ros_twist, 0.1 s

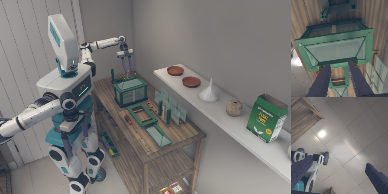R 320 -349 342, 0 0 -100, 0 -100 0, 128. L 213 571 276, 29 -25 -92, 67 74 1, 42. Base. Camera 888 -999 1159, -26 79 -56, 95 32 0

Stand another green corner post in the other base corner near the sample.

right_twist: {linear: {x: 0.000, y: 0.000, z: 0.000}, angular: {x: 0.00, y: 0.00, z: 0.00}}
right_gripper: {position: 0.128}
left_twist: {linear: {x: 0.241, y: -0.113, z: 0.056}, angular: {x: -0.19, y: -0.12, z: 0.00}}
left_gripper: {position: 0.042}
cmd_vel: {linear: {x: 0.000, y: 0.000}, angular: {z: 0.00}}
